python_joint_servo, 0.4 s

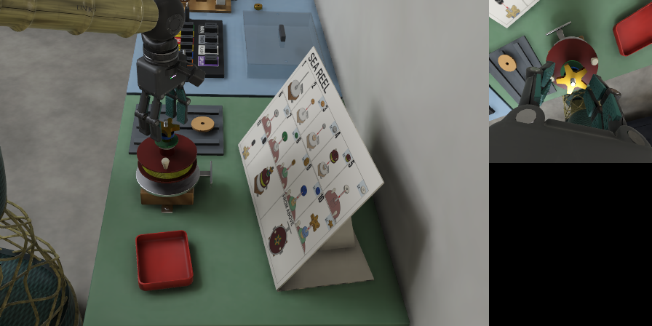R joints 151 11 51 105 -31 -68 81, 587 84 178, -1 0 -100, -38 -92 1, 64. Torso joints 416. Camera 926 -758 881, -15 73 -67, 97 25 6
arm.servo_j([2.643, 0.194, 0.894, 1.835, -0.540, -1.181, 1.414])
arm.gripper.move(0.064)
torso.move(0.416)

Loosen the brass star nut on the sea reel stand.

arm.servo_j([2.769, 0.058, 0.715, 1.820, -0.315, -1.102, 2.041])
